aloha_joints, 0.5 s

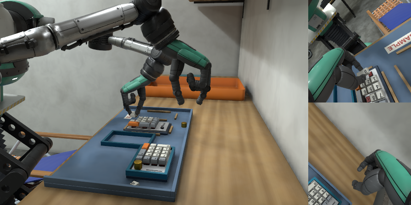R joints 79 54 -59 97 -122 77 -142, 606 -249 195, 0 0 -100, 100 0 0, 14, tips 15 26 124, 15 67 125, 6 43 75, -10 41 66, -22 39 60. L joints 92 15 -95 65 112 -109 -138, 466 64 71, 0 -2 -100, 98 -18 1, 2, tips 15 -35 124, 16 -59 125, 6 -45 63, -10 -43 55, -22 -42 51. Torso joints 235. Base. Camera 498 -825 347, 4 96 -27, 100 -5 -1
[1.599, 0.254, -1.665, 1.131, 1.958, -1.897, -2.405, 0.02, 0.015, -0.035, 0.124, 0.016, -0.059, 0.125, 0.006, -0.045, 0.063, -0.010, -0.043, 0.055, -0.022, -0.042, 0.051, 1.378, 0.935, -1.038, 1.692, -2.137, 1.343, -2.471, 0.15, 0.015, 0.026, 0.124, 0.015, 0.067, 0.125, 0.006, 0.043, 0.075, -0.010, 0.041, 0.066, -0.022, 0.039, 0.060, 0.235, 0.000, 0.000, 0.000]

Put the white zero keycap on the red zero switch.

[1.600, 0.243, -1.688, 1.118, 1.925, -1.918, -2.474, 0.00, 0.016, -0.048, 0.119, 0.018, -0.047, 0.121, 0.006, -0.045, 0.063, -0.011, -0.044, 0.055, -0.022, -0.042, 0.051, 1.377, 0.935, -1.039, 1.691, -2.137, 1.341, -2.471, 0.15, 0.015, 0.026, 0.124, 0.015, 0.068, 0.126, 0.006, 0.043, 0.074, -0.010, 0.041, 0.066, -0.021, 0.039, 0.060, 0.235, 0.000, 0.000, 0.000]
